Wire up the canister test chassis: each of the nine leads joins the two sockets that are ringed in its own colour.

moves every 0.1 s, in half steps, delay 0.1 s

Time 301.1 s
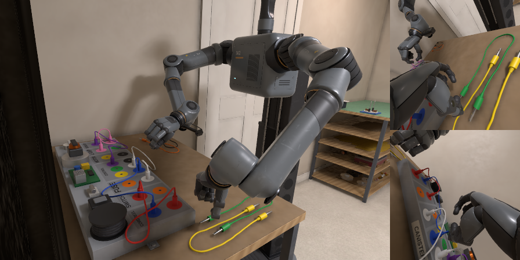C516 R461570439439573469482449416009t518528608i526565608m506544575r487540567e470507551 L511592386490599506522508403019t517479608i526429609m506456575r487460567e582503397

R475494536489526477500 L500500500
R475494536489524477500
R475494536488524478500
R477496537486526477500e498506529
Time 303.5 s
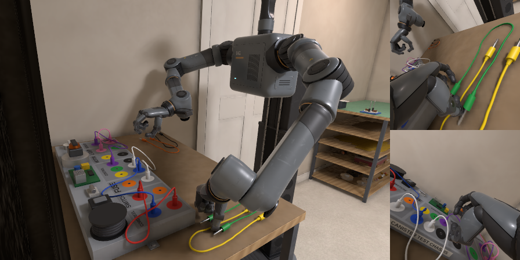C516 R448567460459586471429450450009t518528608i526565608m506544575r487540567e469510570 L512601387490599505522507403019t517478607i526429609m506456575r487460567e579509399

R498500499 Lt500499502i500502500
Lt500497502i500505500
hold
Lt500496501i499505500
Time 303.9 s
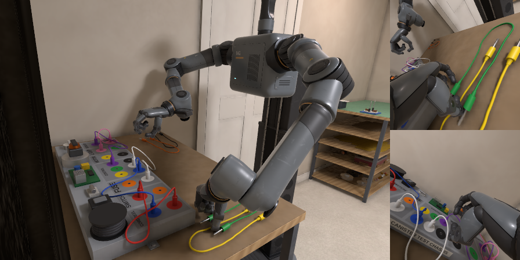C516 R448567461459586471429450450009t518528608i526565608m506544575r487540567e469510570 L512601387490599504522506403019t517478606i526430609m506456575r487460567e579509399

Li499505500
Li499505500
Lt500502501i499505500
Li499505500
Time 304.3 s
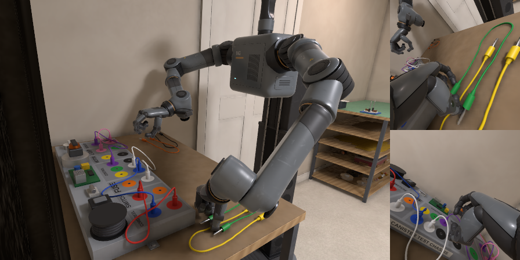C516 R448567460459587471429450450009t518528608i526565608m506544575r487540567e469510570 L512601387490599504522507403012t517475607i525437609m506456575r487460567e579509399

Li499505500
Li499505500
Li499505500
Li499505500
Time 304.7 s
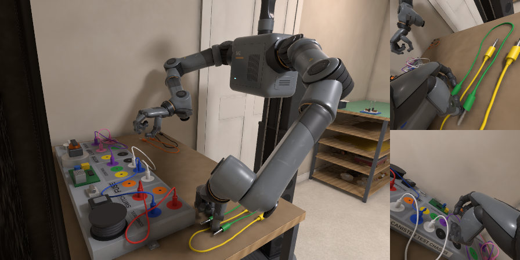C516 R448567461459586471429450450009t518528608i526565608m506544575r487540567e469510570 L512601387490599505522507403011t517477607i525443609m506456575r487460567e579509399

Li499505500
Lt501497500i500503498m500500499
Lt501492499i500506496m500500497r500500497
Lt501488497i499509493
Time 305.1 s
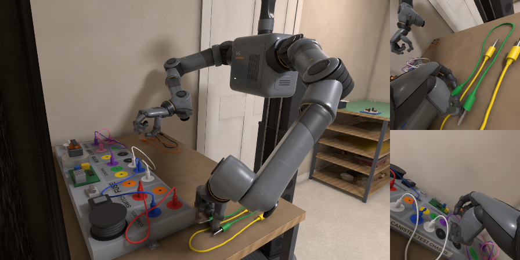C516 R448567461459586471429450450009t518528608i526565608m506544575r487540567e469510571 L512601387490599504522507403008t517477607i524448609m506456575r487460567e579509399

Lt501489497i499509494m500500497r500500497
Lt501490497i499511494m500500497r500500497
Lt502491497m500500497r500500497
Li499512494m500500497r500500497
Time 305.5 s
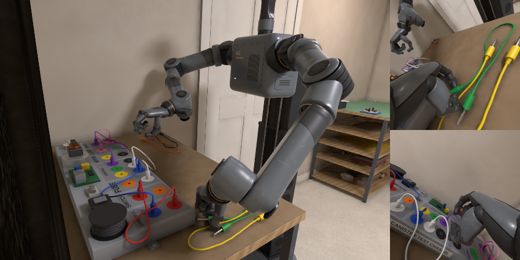C516 R448567460459587471429450450009t518528608i526565608m506544575r487540567e469510570 L512602387490599505522507403002t516470607i524448609m506456571r487460563e579509399

Lt503491497i499513493m500500497r500500497
hold
Lt503490496i499513492m500500497r500499497
hold
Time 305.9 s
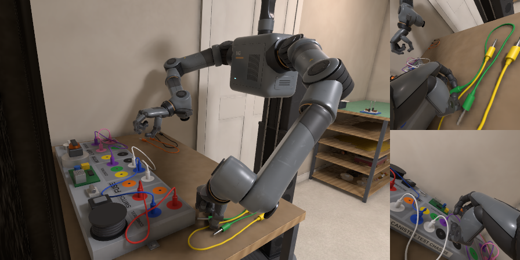C516 R448567460459586471429450450009t518528608i526565608m506544575r487540567e469510570 L512602387490599505522507403001t515470607i524448609m506456567r487460559e579509399

Lm500500497
Lm500499498r500499499
hold
L501498503
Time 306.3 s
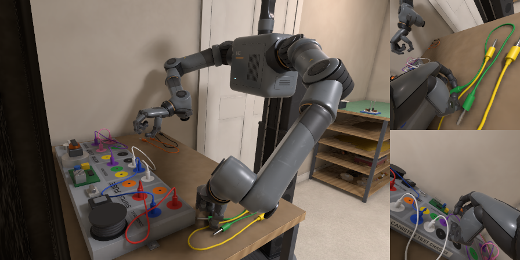C516 R448567460459587471429450450009t518528608i526565608m506544575r487540567e469510570 L512602387490599505523507403002t515470607i524448609m506455564r487458557e579509399

L501488503
L499472502
L498458499
L499460502
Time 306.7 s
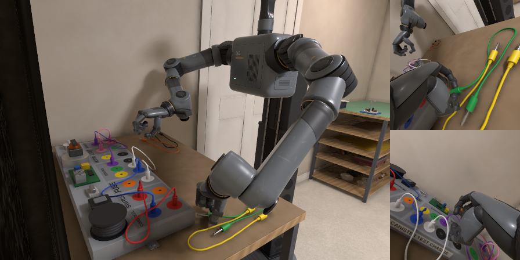C516 R448568460459587471429450450009t518528608i526565608m506544575r487540567e469510571 L512598388490599505522507403001t514470608i524448610m506455564r487458557e580507398

L500470500
L500484500
hold
hold
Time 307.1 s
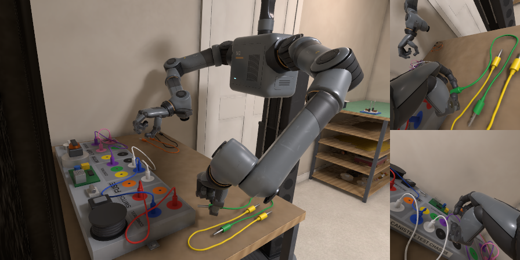C516 R448567460459587471429450450009t518528608i526565608m506544575r487540567e469510571 L512592388490599505522508403001t514470608i524448610m506455564r487458557e582503397

hold
L502500520500508500500
L505502538500518500500
L504502543500528500500
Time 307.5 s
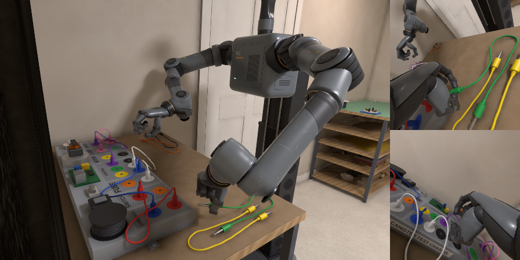C516 R448567460459587471429450450009t518528608i526565608m506544575r487540567e469510571 L512593390490599506518508402001t514470608i524448610m506455564r487458557e583503397

L504500540500534500500
L505500538500536500500
L505502538501536498500
L504504540501536498500
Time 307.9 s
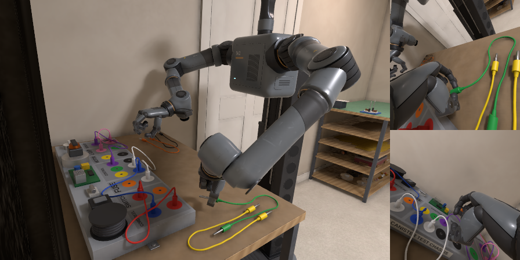C516 R448568460459587471429450450009t518528608i526565608m506544575r487540567e469510570 L513593399492599508494507400001t514470608i524448610m506455564r487458557e581502397

L502504539500536500500
L502506539500536500500
L501508536500536500500
L500510535500536500500e469500504
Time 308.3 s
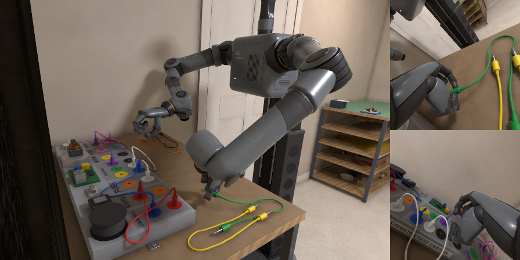C516 R448568460459587471429450450009t518528608i526565608m506544575r487540567e469510570 L514594407494599510467507406001t514470608i524448610m506455564r487458557e576503398

L500514535500536500500
L498514534500536500500
L498516534501534498500
L497518531500526500500
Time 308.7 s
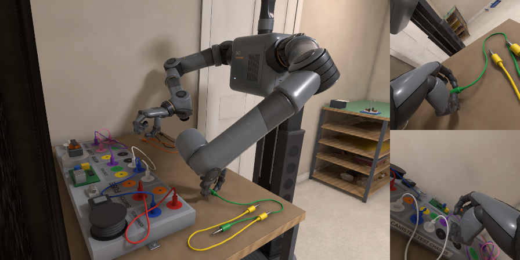C516 R448568460459587471429450450009t518528608i526565608m506544575r487540567e469510570 L514597414497599511443508418001t514470608i524448610m506455564r487458557e570504399

L495518527500516500500
L495516523
L496514518
L498508511
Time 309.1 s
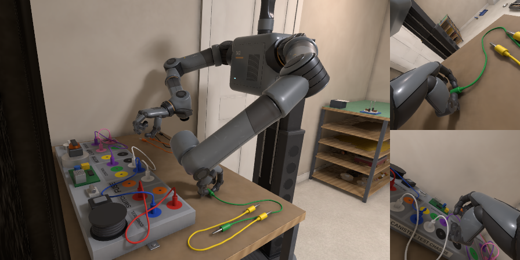C516 R448568460459587471429450450009t518528608i526565608m506544575r487540567e469510570 L513601420499599512435508424001t514470608i524448610m506455564r487458557e565506401

hold
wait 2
Lt502495498i499507496
Lt500501500i500501500
Li500499500
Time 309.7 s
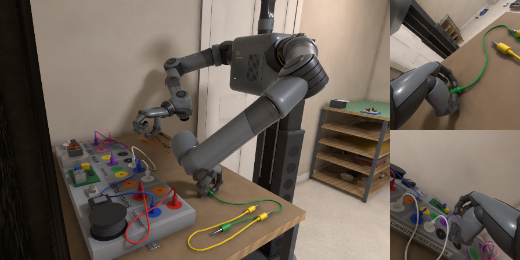C516 R448568460459587471429450450009t518528608i526565608m506544575r487540567e469510570 L513601421498599511436508424002t514470608i524448610m506455564r487458557e565507401

Lt500502500i500498500
Lt500502499i500498499
Lt500503500i500498500
Lt502508501i501487499m500501504r500501504
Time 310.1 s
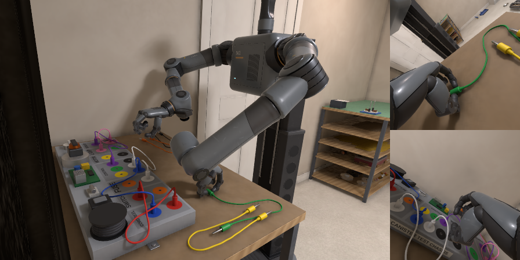C516 R448568460459587471429450450009t518528608i526565608m506544575r487540567e469510570 L513601421498599512435508424006t514473607i525445610m506455564r487458557e565507401

Lt503509501i502486499m500500506r500501505
Li501489499m500500506r500501505
Lt503505500m500500506r500500506
Lm500501505r500501505
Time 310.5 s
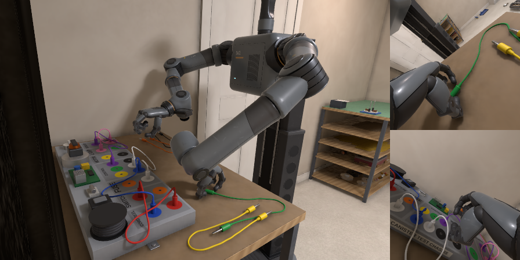C516 R448567460459587471429450450009t518528608i526565608m506544575r487540567e469510570 L513601421498599511435508424020t516481608i526432609m506455570r487459562e565507401

Lt502502500m500501504
hold
Lt501500500r500500501
L500496500
L500486500
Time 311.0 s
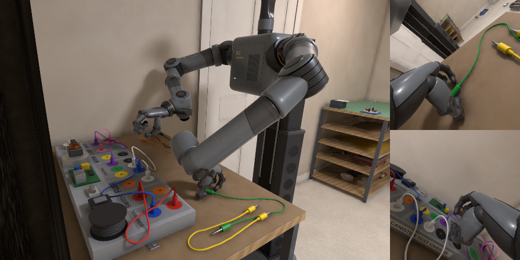C516 R448568460459587471429450450009t518528608i526565608m506544575r487540567e469510570 L513601421498599511435508424021t518482607i526432609m506456574r487460566e565507401

L500472500t499498500
L500462500t499496500
L500458500t499495500
L502456501t500495500
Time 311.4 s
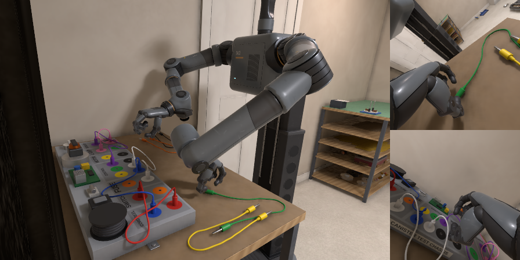C516 R448568460459587471429450450009t518528608i526565608m506544575r487540567e469510570 L513595421498599511435508424019t518479608i526432609m506456574r487460567e566504400

L500462500t500497500
L500472500
L500486500
hold
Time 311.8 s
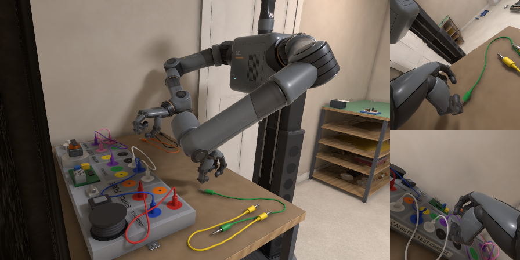C516 R448568460459587471429450450009t518528608i526565608m506544575r487540567e469510570 L513588421498599511435508424015t518476608i526432609m506456574r487460567e569500399

hold
hold
R482470510497510505500 L500498500498486499500t500499500i500503500
R461438521494520510500 L500496500498470496500t500497500i500504500
R450420528492524514500e493474515 L503496499496462495500t500497500
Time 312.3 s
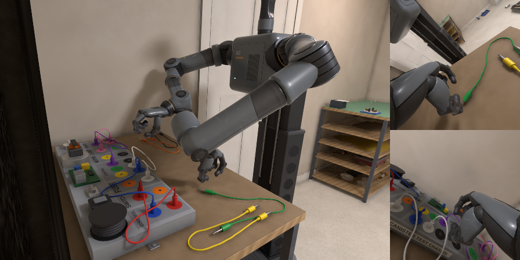C516 R447565461457586472428449453009t518528608i526565608m506544575r487540567e469510571 L513588421498599511438508422014t518475608i526432609m506456574r487460567e569499398

R449416530492524514500e493470512 L503498499496462495500t500499499i500502499
R445414527492526516500e493472507 L501496498498462496500t500493498i499507497m500500498r500500498
R445414527494526517500e494474501 L501498498499462494500t500499500i500501500m500500501r500499500
R445416527495526516500e494472501 L499498497499462494500t500495499i499506499m500500499r500500499
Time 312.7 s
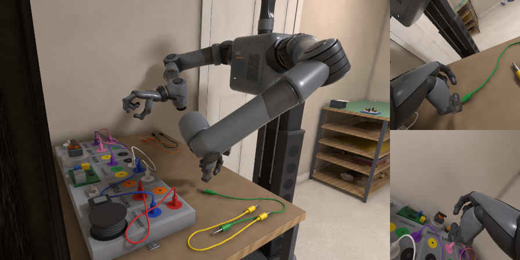C516 R437550467446580475427440467009t518528608i526565608m506544575r487540567e467504574 L513587421499600508460507409010t518473607i526436608m506456574r487460567e575498397

R448414527495526516500e496476500 L499496497499462494500t499502501i500497502m500500501r500500501
R447416529497526517500e496478495 L501496498500462496500
R447416529497526517500e495472492 L501496498499464497500
R449422525498522515500 L503498499500464496500
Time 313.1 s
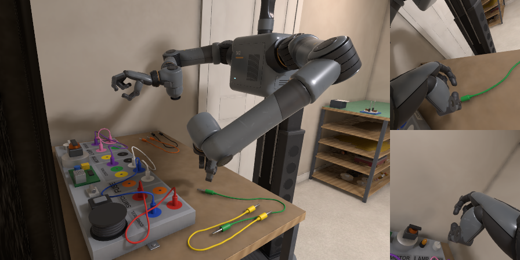C516 R424529474431571485431429485009t518528608i526565608m506544575r487540567e466498574 L513586420502600507491507401006t517470607i525438609m506456574r487460566e580497396

R457432520499516513500 L501496498499462494500
R475460513500510507500 L501496498500462496500
R491484506 L502498497500462496500
L504498498500464496500
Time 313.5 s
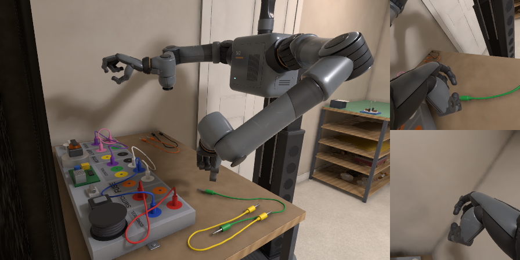C516 R415515479424564493436424495009t518528608i526565608m506544575r487540567e466494574 L513586420503600508519507402008t517471607i525436609m506456575r487460567e586494396

L504498498501464494500
L502500497501462494500
L502500497500462496500
L503502499502462497500
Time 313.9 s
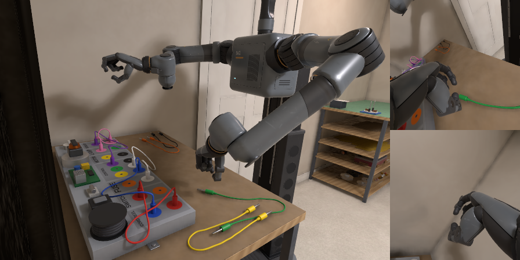C516 R415514479424564494436423495009t518528608i526565608m506544575r487540567e466494574 L514586419506599509546506411008t517471607i525436609m506456575r487460567e591492396

L501500498502462497500
L502502497503464495500
L502502497503464495500
L503502499502462497500
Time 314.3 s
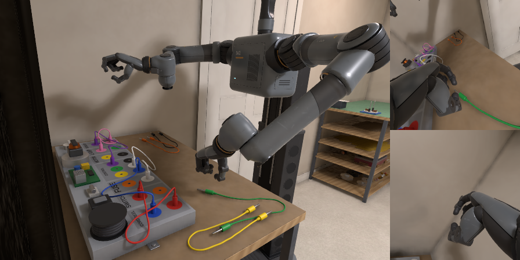C516 R415514479424564494436423495009t518528608i526565608m506544575r487540567e466494574 L514586418506599512569505427008t517471607i525436609m506456575r487460567e596490397

L503502499502462497500
L503502499504464498500
L503502499505464496500
L504502498503462495500
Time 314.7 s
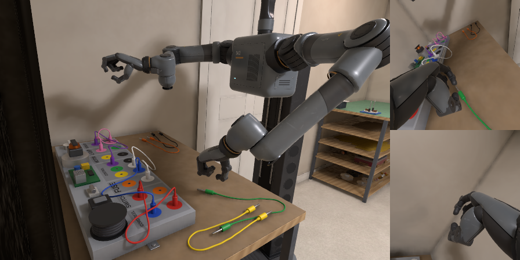C516 R415514479424564494436423495009t518528608i526565608m506544575r487540567e466494574 L515586418505598516586504449008t517471607i525436609m506456575r487460567e601487398

L503502499504466498500
R500500500 L503500499503480499500
L502500501500492500500
hold
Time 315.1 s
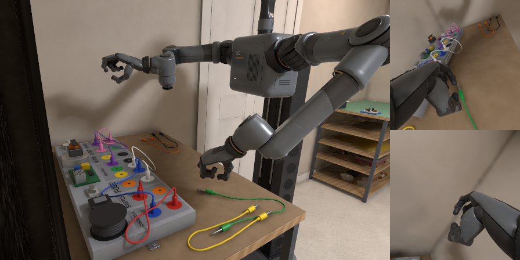C516 R415514479424564494436423495009t518528608i526565608m506544575r487540567e466494574 L516587418503598520596503470008t517471607i525436609m506456575r487460567e604485398

hold
L501500498501486498500
L501502498504470498500
L503502499507462497500
